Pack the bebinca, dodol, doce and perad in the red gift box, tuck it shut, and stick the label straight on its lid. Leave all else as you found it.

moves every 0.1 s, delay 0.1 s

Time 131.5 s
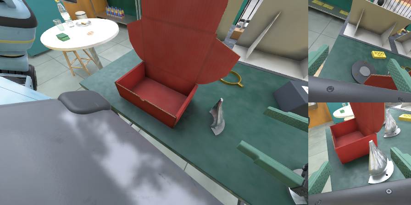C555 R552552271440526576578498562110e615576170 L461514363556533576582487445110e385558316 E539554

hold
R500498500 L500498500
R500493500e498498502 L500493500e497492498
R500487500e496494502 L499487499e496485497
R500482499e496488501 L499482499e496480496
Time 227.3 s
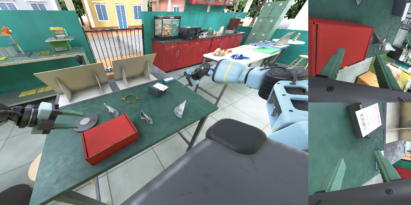C541 R548602422449570550450429549056e606546325 L416591324558567547555425538056e379566222 E467541

B512498528
hold
hold
hold
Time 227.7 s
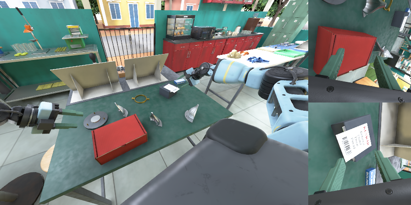C541 R548602421450570550450429550056e606546325 L416591324558566547555425538056e379566222 E467541

hold
hold
hold
hold
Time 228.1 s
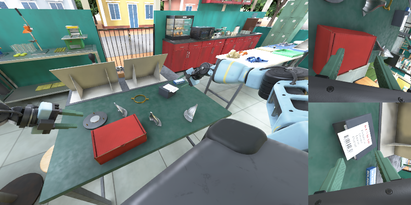C541 R548602421450570550450429549056e607546324 L416591324558566547555425538056e380566222 E467541

hold
hold
R498514498500499500500
R496528497
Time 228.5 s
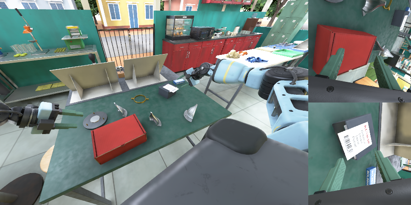C541 R548604421449570550450429549056e606546325 L416591324558566547555425538056e379566222 E467541

R491531504
R487527512500500500500
R483525515
R484523516
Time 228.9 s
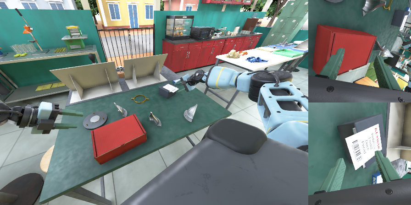C541 R542617424449571549449429549056e598552330 L416591324558567547555425538056e379566222 E467541

R487517513
R492511509
R496498504
R499488501500500500478
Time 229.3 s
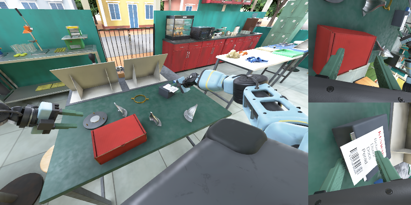C541 R538621428449571549449429549056e591556333 L416591324558567547555425538056e379566222 E467541

R502483498
R503485497
R502491498500500500465
hold
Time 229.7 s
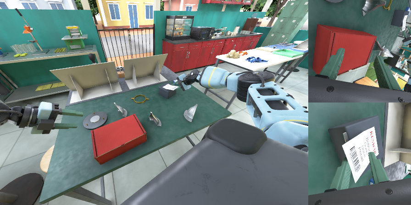C541 R539615428449571549449429549020e594552332 L416591324558566547555425538056e379566222 E467541

hold
hold
hold
hold
hold
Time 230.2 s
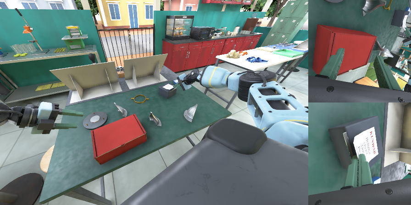C541 R539615428449571549449429549000e594552332 L416591324558566547555425538056e379566222 E467541

hold
R501500499
hold
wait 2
R500488500
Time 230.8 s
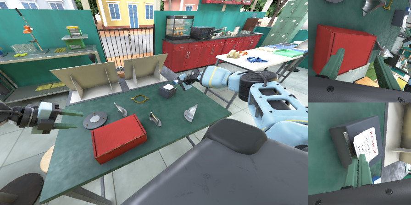C541 R539615427449570549449429549000e594552332 L416591324558566547555425538056e379566222 E467541

R500475500
R500462499e507480496
R499454497e507476496
R491450490499502500500
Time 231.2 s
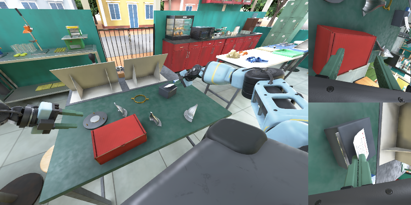C541 R539606427449570549449429549000e596547331 L416591324558566547555425538056e379566222 E467541

R482452479499505499500
R470464467499505499500
R463477459499505500500e512490491
R459488455499505500500
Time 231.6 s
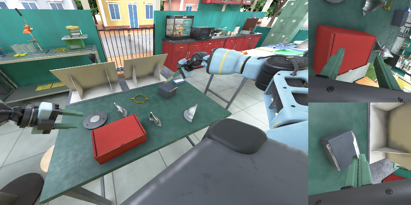C541 R530585416453571552452430552000e603536326 L416591324558566547555425538056e379566222 E467541

R458494454500505500500
R457499453500505500500
R456501452499505500500
R457503452499504500500e482489509
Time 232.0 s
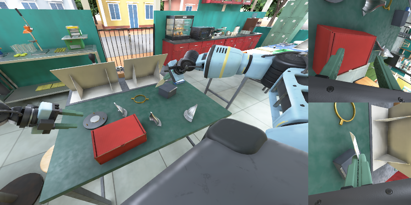C541 R512582395457571555456430556000e601534327 L416591324558566547555425538056e379566222 E467541

R457505453500504500500e476487511
R457505453500505500500e469487514
R457506453499505500500e462489515
R457506453500504500500e456489515
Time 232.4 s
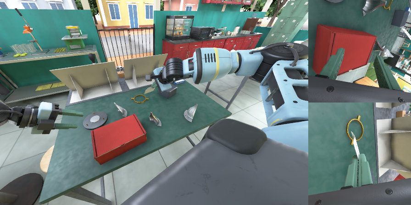C541 R493584374461571558460430559000e588528332 L416591324558567547555425538056e379566222 E467541

R458508452500504500500e449491513 Le500501500
R458508453500505500500e445493511
R458509453500505500500e438493507
R457511453500505500500e432495502
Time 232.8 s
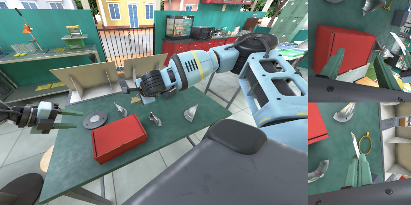C541 R475587353465571561464430561000e563525336 L416591324558566547555425538056e379566222 E467541

R457511453500505500500
R458511453500505501500
R462513456500504501500
R476508473500502500500
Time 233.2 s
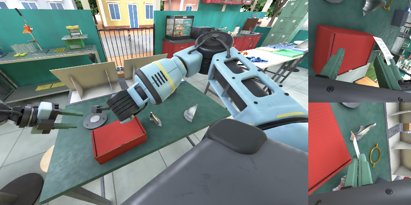C541 R457592332469571563469429564000e534527333 L416591324558566547555425538056e380566222 E467541

R492503491500501500500
hold
hold
hold
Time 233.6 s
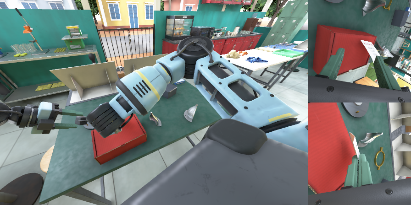C541 R453594328470571564470429564000e530527332 L416591324558566547555425538056e379566222 E467541

hold
R503505497500494500500
R506512495500489500500e512501504
R505515498500492500500e507504503
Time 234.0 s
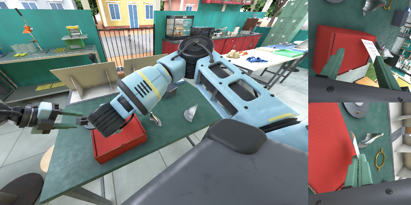C541 R454595327466571562466429562000e534528334 L416591324558566547555425538056e380566222 E467541

R502515499
R503517493
R506516488
R508518487
